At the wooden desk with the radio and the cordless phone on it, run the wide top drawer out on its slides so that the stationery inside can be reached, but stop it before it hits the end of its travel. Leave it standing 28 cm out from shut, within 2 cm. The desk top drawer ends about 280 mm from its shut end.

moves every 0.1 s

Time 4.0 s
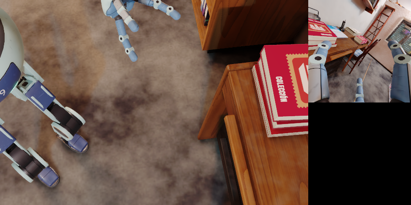C567 R496666366562511422422502438142t500418647i571541647m429541647e455574398

Rt500501500i499500500m501500500
R501503497502502501500t500512500i490494500m510494500
R502507492505504502500
R503510487508506503500t500511499i491495499m509495499
R503514484510508504500t500507499i491495499m509495499
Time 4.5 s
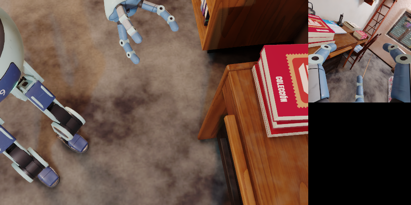C567 R497670361556520419418504444122t500431647i560534647m440534647e457573395

R504516481512510504500t500506500i490495500m510495500
R505517479514511504500t500505500i490494500m510494500
R506517479515511504500t500506500i489494500m511494500
R505517479515511504500t500507500i490494500m510494500
R505516480515511503500t500508500i490494500m510494500
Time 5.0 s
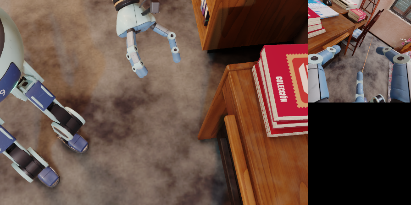C567 R500680350536545418407510464092t500441646i544526647m456526647e460570383

R505517480516511502500t500508500i496497500m504497500
R506516480516511501500t500508500i496497500m504497500
R506516480516511500500t500509500i497498500m503498500
R506517480516510500500t500509500
R506516480516510499500t500503500i492496499m508496499
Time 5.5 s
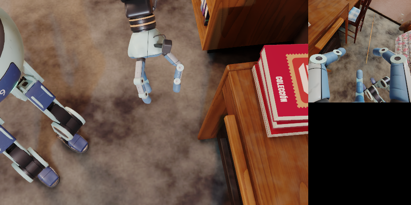C567 R503690339520568430402516487074t500454647i539522647m461522647e462567368

R506516481516510498500t500512498i480489495m520489495
R506516481516509498500t500506499i493496499m507496499
R506516480516509498500t500501500i505503501m495503501
R507516481516510497500
R507516482516509495500t500496501
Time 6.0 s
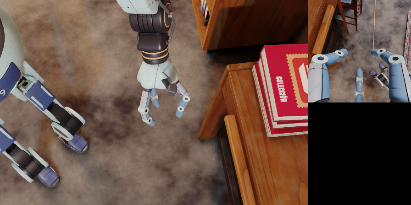C567 R507700330512586450403520511067t500458646i535520646m465520646e464567353

R506516482516509495500
R507516482516509494500i502501500m498501500
R507516482516508493500
R507516483516508493500
R508515483515508492500
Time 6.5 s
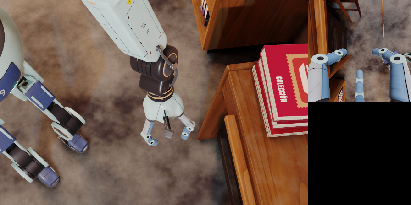C567 R511709320517596476409525534071t500457647i538522646m462522646e464570338

R508515484515508491500
R508515485515507491500
R508515485514507490500
R509515485514507489500
R509515487513507488500
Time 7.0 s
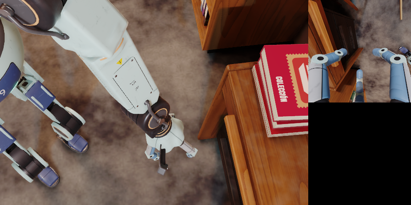C567 R517718313533594499420528553071t500457647i538522646m462522646e464577323

R510513487513507488500
R510513487512506487500
R509514489512506486500
R510513490511506485500
R511512491510506485500
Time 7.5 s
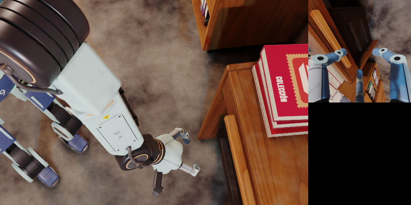C567 R523724307556582514435533569071t500457647i538522646m462522646e463589310

R511512492509506484500
R511512493508506484500
R511512494508505484500
R511512496507505483500
R512510496506505482500
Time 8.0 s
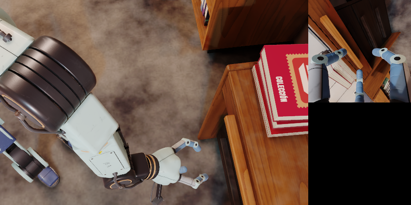C567 R530730303579558518454538580071t500457647i538522646m462522646e463606302

R512509498505504481500
R512510499503504481500
R512509499502504481500
R512507500502503483500
R510507501501503484500
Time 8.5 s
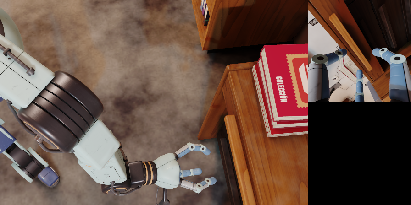C567 R537733302595527515473546585071t500457647i538522646m462522646e463628301

R508505502500502486500
R506504502499502489500
R504502501499501493500
hold
hold
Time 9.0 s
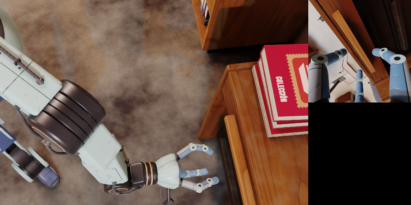C567 R539734303598514513481550585071t500457647i538522646m462522646e463640303

R501501501t500501500i499500500m501500500
R508501501t500505500i496498500m504498500
R516500502
R521500503t500505500i496497500m504497500
R524500502t500505500i496497500m504497500
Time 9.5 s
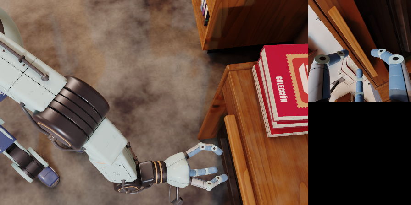C567 R547734304598514514481550585062t500462647i534520646m466520646e464641305

R525500503t500505500i496497500m504497500
R525500503t500505500i496498500m504498500
R522500502t500505500i496498500m504498500
R517500502t500505500i496498500m504498500
R512500501t500505500i496498500m504498500
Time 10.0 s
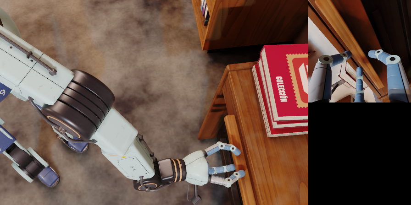C567 R559734305598514514481549585048t500470647i528516646m472516646e466645311

R508500501t500505500i496498500m504498500
R505499501t500505500i496498500m504498500
Rt500505500i496498500m504498500
R500498500t500505500i496498500m504498500
R500498500t500505500i496498500m504498500
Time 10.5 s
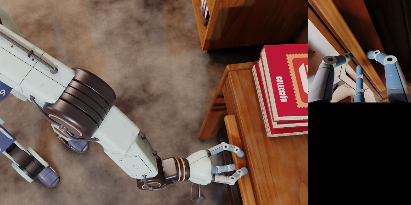C567 R560733306598514513481549585036t500477647i524514647m477513646e466645311

R500498500t500505500i500499500m504498500
R500498500t500505500m504497500
R500498500t500505500i499500499m504497500
R500498500t500505500m504497500
Rt500506500i498499499m504498500
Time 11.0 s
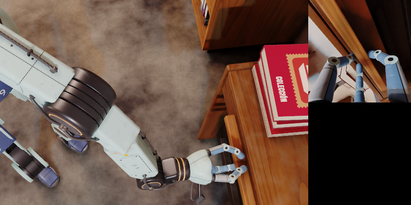C567 R560732306598514513481549585029t500484647i527516647m483510647e467644311

Rt500506500i498499499m504498500
Rt500506499i498499499m504498500
Rt500507499m504498500
Rt500507499i499499499m504498500
Rm504497500
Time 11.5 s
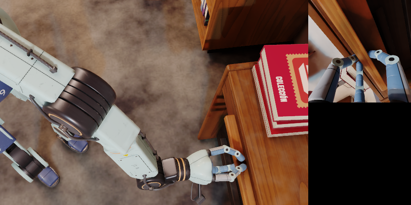C567 R560732305598514513482550585022t500490648i528517647m488507647e467644311

Rt500507499m504497500
Ri499499500m505497500
Rm505498500
Rm505498499
Rt500509495i492495497m507496495
Rt500520488i478487490m520489485
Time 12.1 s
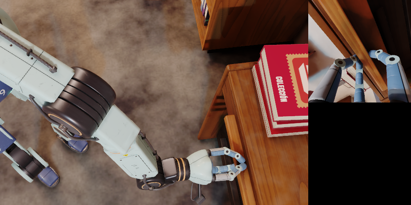C567 R560732305598514513482550585018t500492648i529517647m493503647e467644311

Rt500529480i466480480m530484473
Rt500530478i464478478m531483471
hold
hold
R495502500
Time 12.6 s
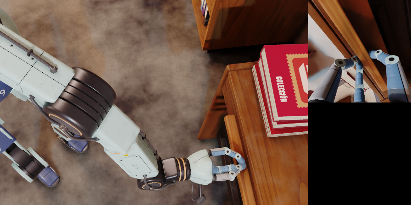C567 R561732306598513513482550585013t500495647i527516646m494502645e467644311

R490502499
R481502499
R473502498
R464501497
R457501496
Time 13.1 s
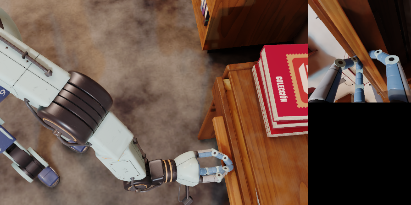C567 R550732304598513513482550585013t500494647i527516646m494502645e465641307

R454501496
R454501496
R454501496
R454500496
R454500497
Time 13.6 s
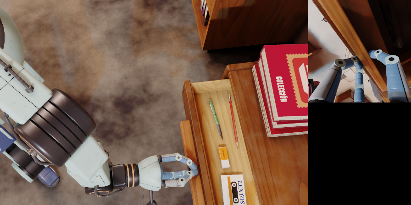C567 R525732300598513513482550585013t500494647i528516646m495502645e458637296

R454500497
R454500497
R455500497m530484473
R459499498501499500500
R466499499
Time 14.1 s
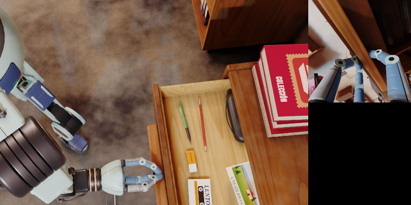C567 R502732297598513513482550585013t500494647i528515646m495502645e447638284

R473499500
R479499500
R485499501t500528480
R489499502
R494499502
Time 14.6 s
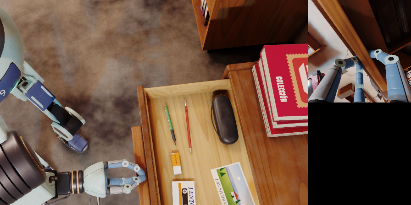C567 R492732296598512513482550585012t500495646i528514646m495502644e440639279

hold
hold
R498500501
Rt500526481i467483480m528483474
R498500501t500509493i480490490m513492489
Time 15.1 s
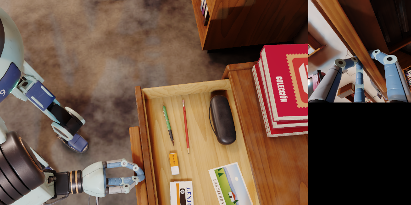C567 R492732296598512514482550585010t500495646i525512646m495503645e440639279

R497501501t500474503i507506501m478513504
R497502501t500446502i528518501m457525504
R497502500t500446501i532522500m452529503
R497502498t500458498i527517499m463522499
R497502499t500481496i512507498
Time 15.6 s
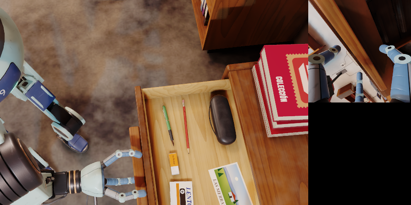C567 R490734296598513514482549585108t500437647i555532647m448530648e439639279

R493501499t500494498i503501499
R486499498
R477497497t500502501m499500500
R469494497
R467489496
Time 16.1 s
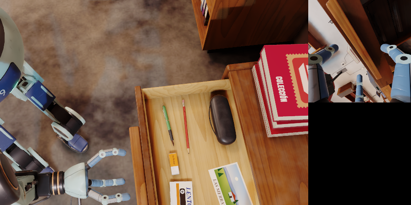C567 R479732295598514513482550585114t500435647i556532646m444532647e431639273

R470485496
R476486497
R484488499
R493493499
R498498500
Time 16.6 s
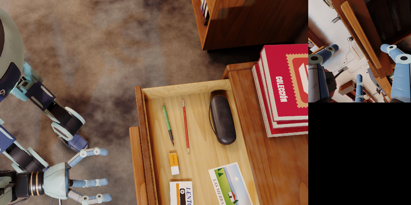C567 R469726293598514513481549585114t500435647i556532646m444532647e421633267

R500500500
hold
hold
hold
hold
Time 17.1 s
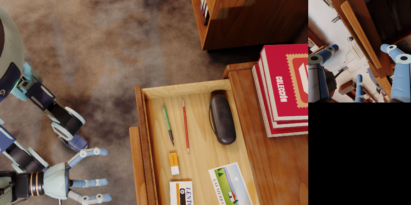C567 R469726293598514514481549585114t500435647i556532646m444532647e420633267

hold
hold
hold
hold
hold
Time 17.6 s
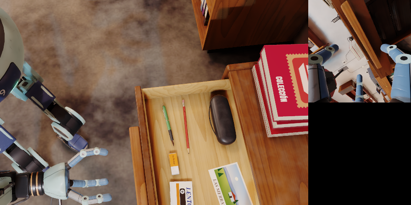C567 R469726293598514514481549585114t500435647i556532646m444532647e420633267

done
